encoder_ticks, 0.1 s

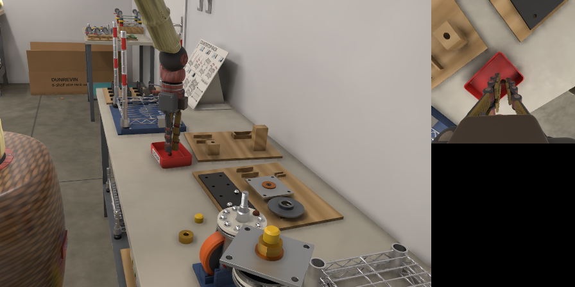R joints -48 35 31 78 0 36 75, 451 466 59, -1 -1 -100, -46 -89 1, 12. Torso joints 247. Base. Camera 338 -684 542, 20 90 -38, 98 -19 7
1504,2446,2404,2937,2050,2455,2906,12,247,0,0,2048

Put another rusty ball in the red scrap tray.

1506,2469,2413,2927,2051,2429,2903,9,247,0,0,2048
